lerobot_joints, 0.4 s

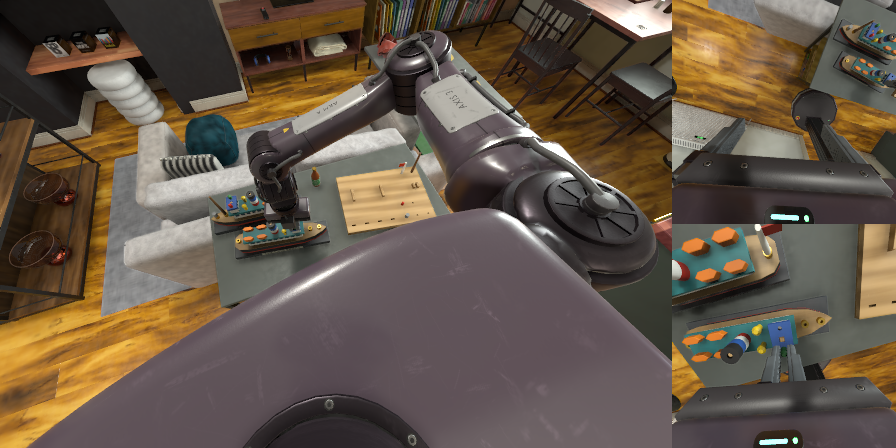R joints 85 25 -109 102 -70 -10 12, 409 -71 135, 1 0 -100, -44 -90 0, 9. L joints 11 140 3 117 -78 51 120, 348 385 499, 0 0 -100, 0 -100 0, 110. Torso joints 868. Base. Head -31 65. Camera 106 -30 739, 36 -23 -90, -52 -85 0
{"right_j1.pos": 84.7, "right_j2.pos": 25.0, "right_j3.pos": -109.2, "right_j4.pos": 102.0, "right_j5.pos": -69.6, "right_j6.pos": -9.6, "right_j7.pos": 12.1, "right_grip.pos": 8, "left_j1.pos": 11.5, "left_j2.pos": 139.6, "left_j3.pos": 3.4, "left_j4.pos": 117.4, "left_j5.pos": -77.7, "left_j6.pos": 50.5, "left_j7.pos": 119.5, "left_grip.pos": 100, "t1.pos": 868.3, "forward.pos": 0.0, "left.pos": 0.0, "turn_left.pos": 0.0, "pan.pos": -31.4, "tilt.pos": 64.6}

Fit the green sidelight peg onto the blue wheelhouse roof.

{"right_j1.pos": 84.7, "right_j2.pos": 24.9, "right_j3.pos": -109.2, "right_j4.pos": 102.2, "right_j5.pos": -69.8, "right_j6.pos": -9.6, "right_j7.pos": 12.4, "right_grip.pos": 22, "left_j1.pos": 11.7, "left_j2.pos": 139.6, "left_j3.pos": 3.3, "left_j4.pos": 117.5, "left_j5.pos": -77.8, "left_j6.pos": 50.5, "left_j7.pos": 119.5, "left_grip.pos": 100, "t1.pos": 868.3, "forward.pos": 0.0, "left.pos": 0.0, "turn_left.pos": 0.0, "pan.pos": -31.4, "tilt.pos": 64.5}
